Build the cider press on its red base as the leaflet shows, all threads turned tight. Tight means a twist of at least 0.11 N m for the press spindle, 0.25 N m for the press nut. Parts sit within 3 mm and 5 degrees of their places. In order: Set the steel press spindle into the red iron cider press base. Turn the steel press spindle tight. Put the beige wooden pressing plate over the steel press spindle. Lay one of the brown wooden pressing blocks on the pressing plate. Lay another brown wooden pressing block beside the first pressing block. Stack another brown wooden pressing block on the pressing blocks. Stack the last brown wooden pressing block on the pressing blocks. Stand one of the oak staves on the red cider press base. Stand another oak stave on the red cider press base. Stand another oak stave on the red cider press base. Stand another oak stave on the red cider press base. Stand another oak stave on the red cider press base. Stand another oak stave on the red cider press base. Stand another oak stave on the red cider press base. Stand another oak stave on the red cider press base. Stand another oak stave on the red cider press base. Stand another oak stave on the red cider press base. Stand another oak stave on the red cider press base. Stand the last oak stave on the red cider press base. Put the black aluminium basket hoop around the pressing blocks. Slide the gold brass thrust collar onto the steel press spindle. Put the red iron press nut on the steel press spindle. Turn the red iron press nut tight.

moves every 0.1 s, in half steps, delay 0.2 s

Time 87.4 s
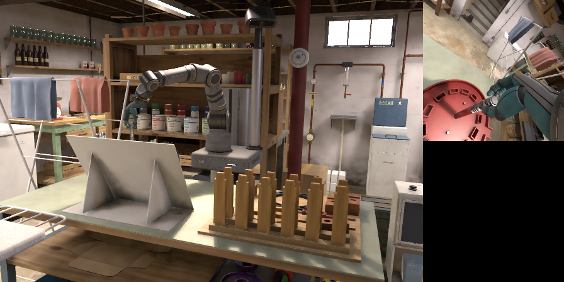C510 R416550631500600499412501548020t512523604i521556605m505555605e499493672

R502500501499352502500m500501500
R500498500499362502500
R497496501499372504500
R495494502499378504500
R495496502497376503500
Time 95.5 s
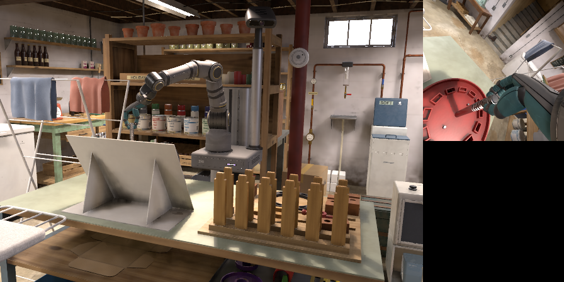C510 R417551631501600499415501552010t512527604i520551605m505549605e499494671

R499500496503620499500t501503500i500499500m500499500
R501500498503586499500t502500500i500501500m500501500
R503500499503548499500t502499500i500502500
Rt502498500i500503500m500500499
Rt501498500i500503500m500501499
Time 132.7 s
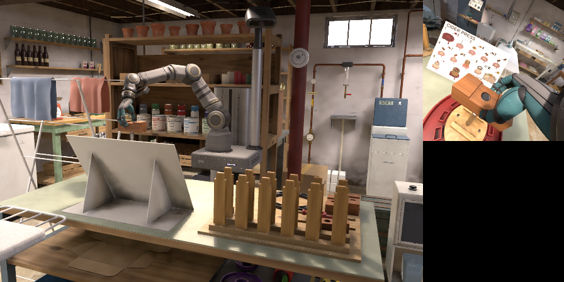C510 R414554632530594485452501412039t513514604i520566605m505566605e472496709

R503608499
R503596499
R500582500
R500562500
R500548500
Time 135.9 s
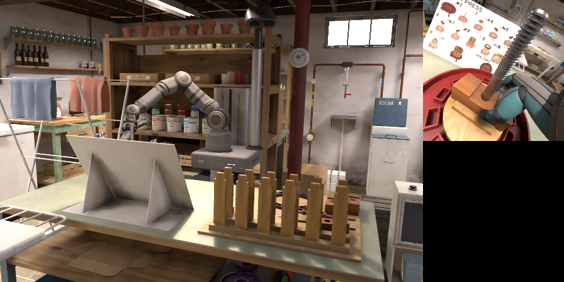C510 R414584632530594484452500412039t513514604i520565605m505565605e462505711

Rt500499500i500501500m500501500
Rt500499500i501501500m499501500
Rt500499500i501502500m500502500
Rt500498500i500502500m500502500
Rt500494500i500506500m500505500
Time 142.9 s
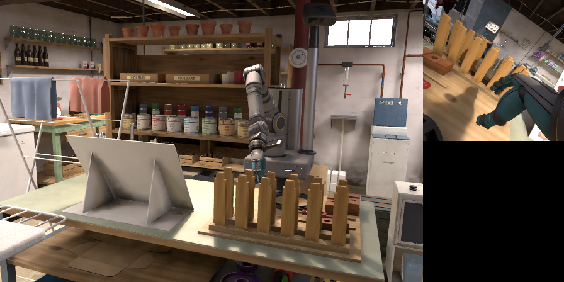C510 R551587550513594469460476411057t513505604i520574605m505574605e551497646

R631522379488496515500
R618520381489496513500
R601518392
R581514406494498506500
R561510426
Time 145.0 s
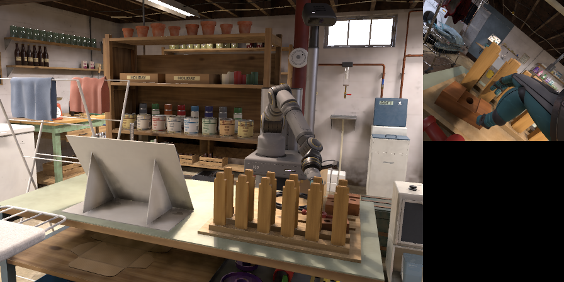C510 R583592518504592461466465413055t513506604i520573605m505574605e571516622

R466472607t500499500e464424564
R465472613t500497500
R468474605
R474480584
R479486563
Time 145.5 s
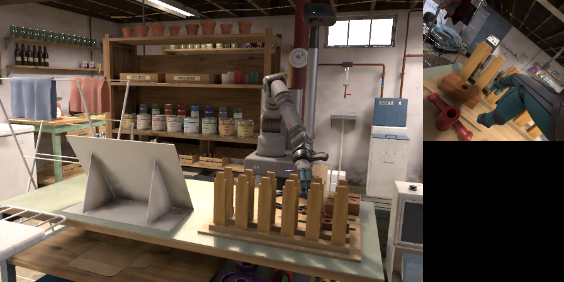C510 R578588535504592461466464413054t513506604i520573605m505573605e565503633

R488492538
hold
hold
R497500503
hold
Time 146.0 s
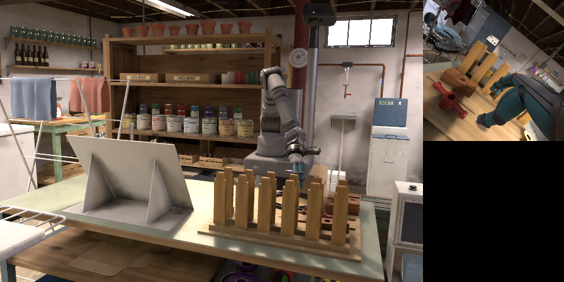C510 R576586543504592461466465413054t513506604i520573605m505573605e564498639

hold
B500501500
B500508500
B500520500
B501534500
B501547499
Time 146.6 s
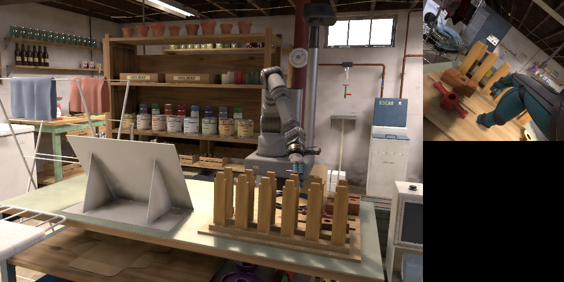C510 R580586541505592461466465413054t513506604i520573605m505573605e567498638

B502556499
B502561499
B502563499
B501561499
B501555500
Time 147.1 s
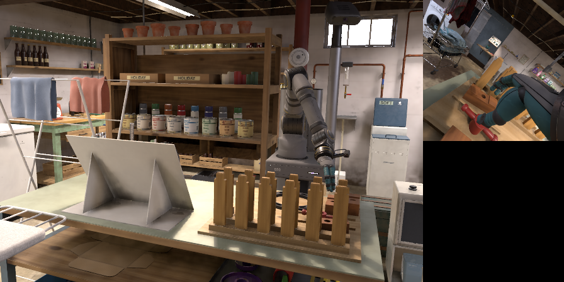C510 R605586530504592461466465413054t513506604i520573605m505573605e593498627

B501545500
B501533500
B500518499
hold
hold
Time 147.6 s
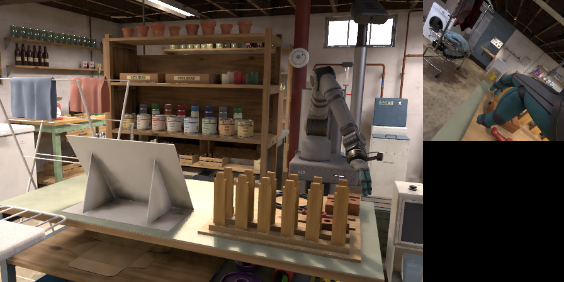C510 R624586522504592461466465413054t513506604i520573605m505573605e613498619

hold
hold
R502500518508494496500
R500502534517486493500
R500504547534476483500
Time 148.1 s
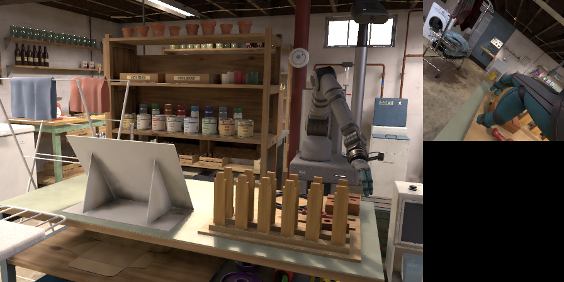C510 R624586523505592462466465412054t513506604i520573605m505573605e613498619

R501506549549468471500
R502504547557466459500
R503500544560472452500
R502496541561496450500
R498498540559524453500
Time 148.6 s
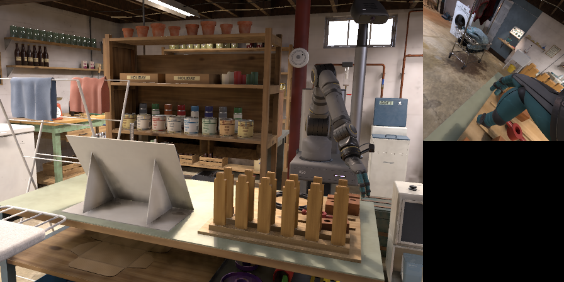C510 R625588533530595496481502402054t513506604i520573605m505573605e616495623

R498502540560548464500
R499504538558562474500
R500504536557568484500
R500504534555574494500
R500504534552576502500
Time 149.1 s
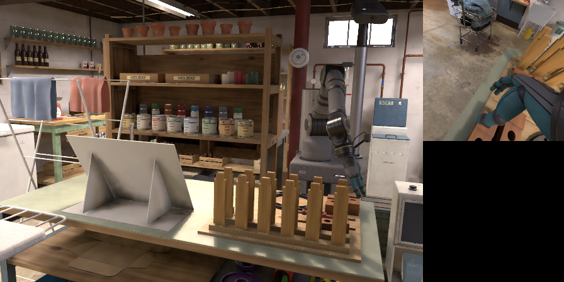C510 R626588542553583517457544421054t513506604i520573605m505573605e624496621

R502502535549578511500
R504502536544578520500
R504502536538578529500
R506502536531578537500
R507502534526576546500
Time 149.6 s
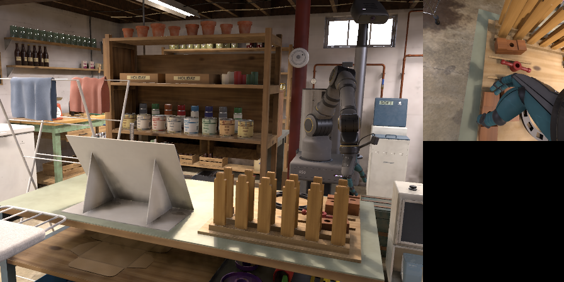C510 R627589548554583515423555469054t513506604i520573605m505573605e634498620

R510502536517572553500
R510504536510568559500
R512504536502564565500
R514506537496560569500
R515506540491552573500
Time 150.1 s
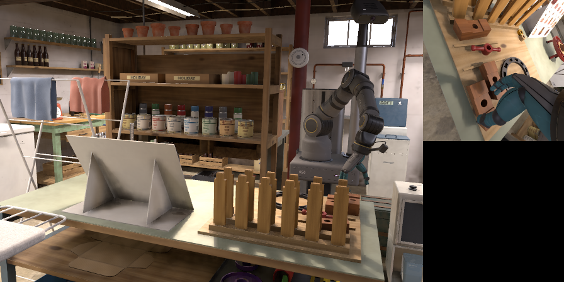C510 R628590554529595505405529511054t513506604i520573605m505573605e649502622

R515506540484544573500
R512506538482534566500
R510506536483524558500
R507508534489514541500
R507508534497508526500
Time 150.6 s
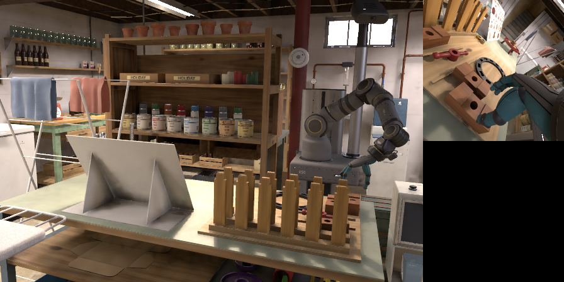C510 R630591561484599494408488538054t513506604i520573605m505573605e665512626

R503506527
hold
hold
hold
hold
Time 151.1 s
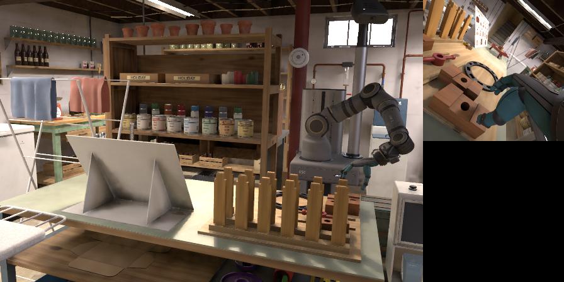C510 R630592566473596493412478542054t513506604i520573605m505573605e669515629

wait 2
R501514498500498500500
R503530497
R503542497
R503546499
R500546500
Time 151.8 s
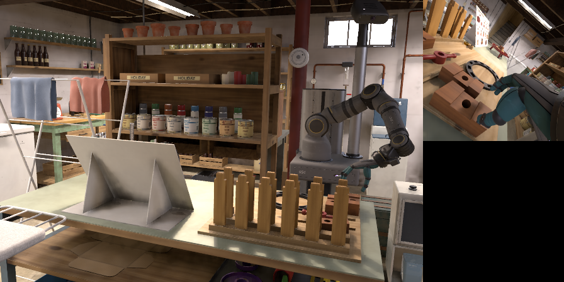C510 R631596566473596493412478541054t513506604i520573605m505573605e670517628

R500546500t500503500i500497500m500497500
R498540499t500505500i500495500m500495500
R498534499t500505500
R498522499t500505500i500495500m500495500
R498512499t500504500i500495500m500495500
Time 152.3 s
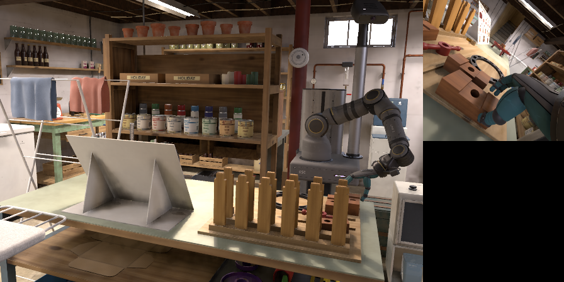C510 R631604566473596493412478541047t513510604i520569605m505569605e672522625

Rt500499500i500498500m500495500
Rt500505500i499498500m500498500
Rt501516498i499493499m500494498
Rt502527494i499488498m500490497
Rt502527493i499487497m500488496
Rt502528492i499485497m500486496
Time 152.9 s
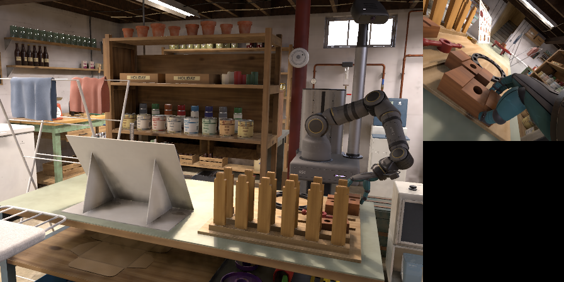C510 R631605565473596493412478541042t513512605i520566605m505566605e672523625

Rt502527493
hold
R497496501
R497478501
R496456501
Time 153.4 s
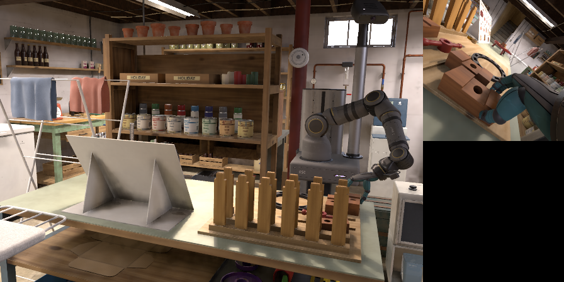C510 R631605565473596493412478541040t513513604i520565605m506566605e672522625

R490432503
R480416508
R451404518
R419400530500502500500
R388404540
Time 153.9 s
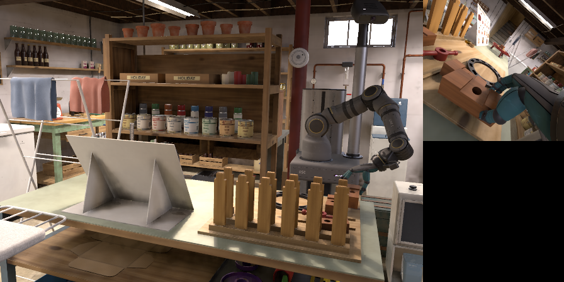C510 R627591567473596493411478541040t512513604i520565605m506565605e669515629

R368414548500504500500
R354426549
R347434551501504503500
R345440552501506503500
R342444554
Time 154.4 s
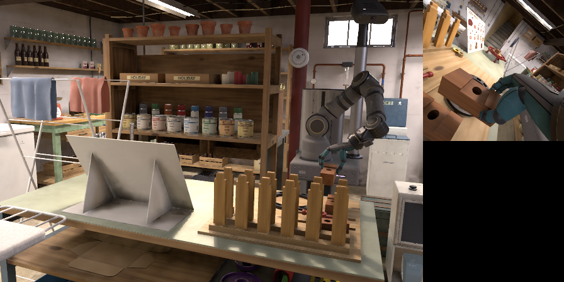C510 R605577575473596493412479542040t512513604i520565605m506565605e659501636

R340448555500506500500t504528493m499487497
R342454555
R349458554499504502500
R361462550
R379468541
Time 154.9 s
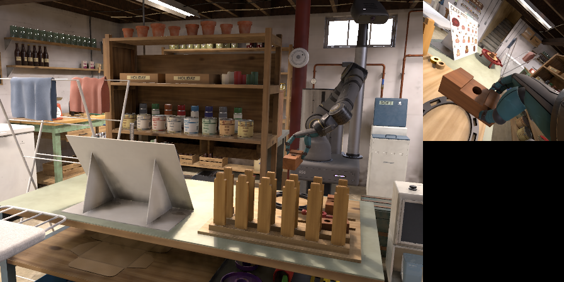C510 R572567586473596495414479545040t513513605i520565605m505565605e648493637

R399474533
R423480525
R444484518
R466490511
R481494506
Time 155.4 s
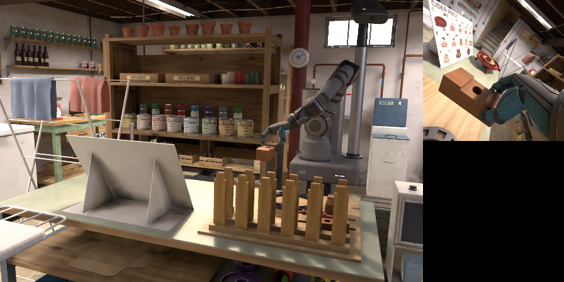C510 R555563592473596495414478546040t513513605i520565605m505565605e642491636

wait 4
Rt502528492
hold
R499500497
hold
hold
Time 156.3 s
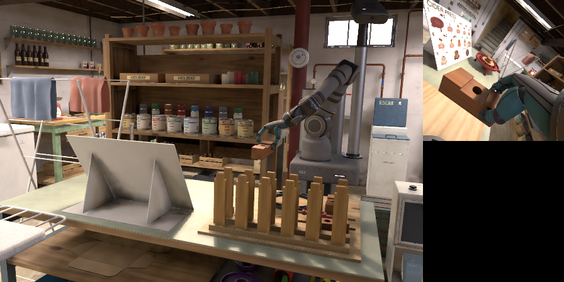C510 R554562592472596494414478546040t513513604i520565605m505565605e641491635

hold
hold
B500497500
B500488500
B500475500
B500461500
